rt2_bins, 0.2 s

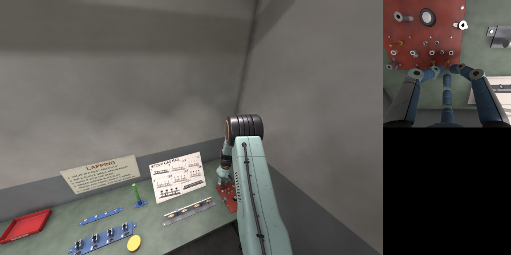R 339 -366 64, 0 0 -100, 75 66 0, 13, tips 0 -14 146, 12 7 146, -12 7 146. Base. Camera 41 152 800, 67 -56 -49, -64 -77 0

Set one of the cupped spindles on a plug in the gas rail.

0 128 128 117 128 128 128 233 128 128 128 128 128 128 128 128 128 128 128 128
